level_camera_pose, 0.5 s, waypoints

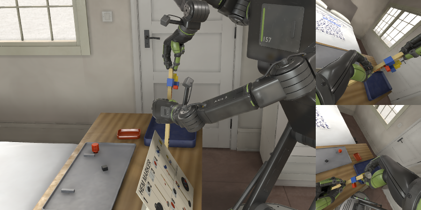R 41 326 1241, -4 100 -2, -50 0 86, 18, tips 14 31 124, 24 61 125, 6 67 126, -10 43 56, -22 42 51. L 22 442 1181, 19 24 95, 98 1 -19, 0, tips 16 -41 122, 23 -52 125, 6 -51 122, -11 -43 56, -22 -42 51. Base. Camera 712, -1 35 94, 100 3 0
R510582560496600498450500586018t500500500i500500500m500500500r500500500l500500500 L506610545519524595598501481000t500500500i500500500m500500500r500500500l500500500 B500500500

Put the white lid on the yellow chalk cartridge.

R510575560496600497449500586003t501507498i500497499m499492498l501501500 L504611539518523596598501481000t500496500i500502498m500501500r501500501l501500500
